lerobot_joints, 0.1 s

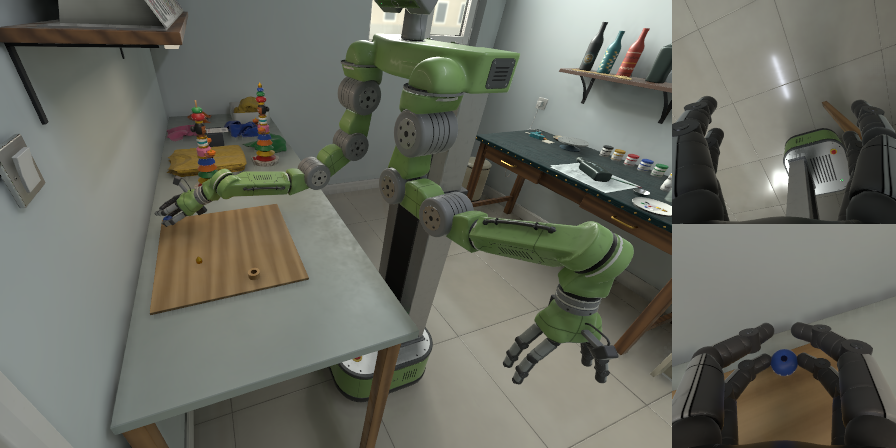R joints -8 7 39 54 -19 -56 144, 757 -201 74, 82 -30 -48, -34 -94 0, 15, tips 18 -17 145, 18 15 145, -18 21 146, -18 -21 146. L joints 96 -16 94 38 49 -132 111, 30 660 123, -2 19 -98, 93 -36 -9, 126, tips 18 74 147, 18 -74 147, -18 -74 147, -18 74 147. Torso joints 647. Base. Camera 556 833 664, -31 -77 -56, -94 35 4
{"right_j1.pos": -8.5, "right_j2.pos": 7.0, "right_j3.pos": 39.3, "right_j4.pos": 54.0, "right_j5.pos": -19.3, "right_j6.pos": -55.7, "right_j7.pos": 143.8, "right_grip.pos": 12, "right_thumb_x.pos": 18.4, "right_thumb_y.pos": -16.6, "right_thumb_z.pos": 144.9, "right_index_x.pos": 18.4, "right_index_y.pos": 14.8, "right_index_z.pos": 144.6, "right_middle_x.pos": -18.4, "right_middle_y.pos": 20.7, "right_middle_z.pos": 146.3, "right_ring_x.pos": -18.4, "right_ring_y.pos": -21.3, "right_ring_z.pos": 146.4, "left_j1.pos": 96.4, "left_j2.pos": -15.8, "left_j3.pos": 93.6, "left_j4.pos": 37.9, "left_j5.pos": 48.5, "left_j6.pos": -132.4, "left_j7.pos": 110.9, "left_grip.pos": 100, "left_thumb_x.pos": 18.4, "left_thumb_y.pos": 74.0, "left_thumb_z.pos": 146.6, "left_index_x.pos": 18.4, "left_index_y.pos": -74.1, "left_index_z.pos": 146.5, "left_middle_x.pos": -18.4, "left_middle_y.pos": -74.1, "left_middle_z.pos": 146.5, "left_ring_x.pos": -18.4, "left_ring_y.pos": 74.1, "left_ring_z.pos": 146.5, "t1.pos": 647.5, "forward.pos": 0.0, "left.pos": 0.0, "turn_left.pos": 0.0}

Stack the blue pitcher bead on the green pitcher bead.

{"right_j1.pos": -5.9, "right_j2.pos": 1.2, "right_j3.pos": 45.8, "right_j4.pos": 59.6, "right_j5.pos": -12.3, "right_j6.pos": -60.7, "right_j7.pos": 138.4, "right_grip.pos": 12, "right_thumb_x.pos": 18.4, "right_thumb_y.pos": -16.5, "right_thumb_z.pos": 144.9, "right_index_x.pos": 18.4, "right_index_y.pos": 14.7, "right_index_z.pos": 144.7, "right_middle_x.pos": -18.4, "right_middle_y.pos": 15.2, "right_middle_z.pos": 144.7, "right_ring_x.pos": -18.4, "right_ring_y.pos": -15.5, "right_ring_z.pos": 144.7, "left_j1.pos": 96.5, "left_j2.pos": -15.8, "left_j3.pos": 93.7, "left_j4.pos": 37.9, "left_j5.pos": 48.6, "left_j6.pos": -132.4, "left_j7.pos": 110.8, "left_grip.pos": 100, "left_thumb_x.pos": 18.4, "left_thumb_y.pos": 74.0, "left_thumb_z.pos": 146.6, "left_index_x.pos": 18.4, "left_index_y.pos": -74.1, "left_index_z.pos": 146.5, "left_middle_x.pos": -18.4, "left_middle_y.pos": -74.1, "left_middle_z.pos": 146.5, "left_ring_x.pos": -18.4, "left_ring_y.pos": 74.1, "left_ring_z.pos": 146.5, "t1.pos": 647.5, "forward.pos": 0.0, "left.pos": 0.0, "turn_left.pos": 0.0}
